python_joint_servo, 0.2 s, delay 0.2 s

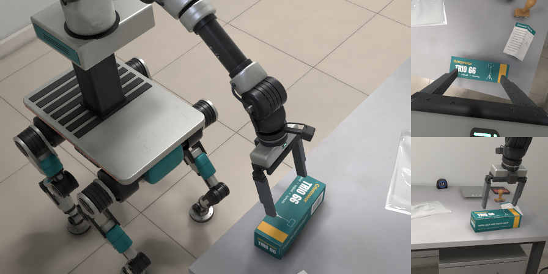R joints 4 63 2 61 1 43 -11, 734 -22 115, 24 3 -97, 12 -99 0, 128. Torso joints 230. Camera 1188 -673 1175, -50 45 -74, 72 69 -6
arm.servo_j([0.062, 1.097, 0.033, 1.058, 0.014, 0.745, -0.185])
arm.gripper.move(0.128)
torso.move(0.230)

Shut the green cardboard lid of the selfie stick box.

arm.servo_j([0.079, 0.870, 0.038, 1.277, 0.016, 0.756, -0.194])
